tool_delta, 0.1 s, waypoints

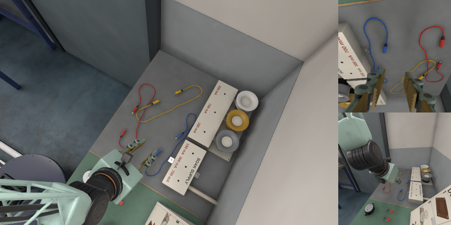R -54 831 141, 36 78 51, -73 -11 68, 44. Base. Camera 969, 4 94 33, 100 -4 0

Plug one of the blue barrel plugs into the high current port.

R510482524512495504500 B500500500
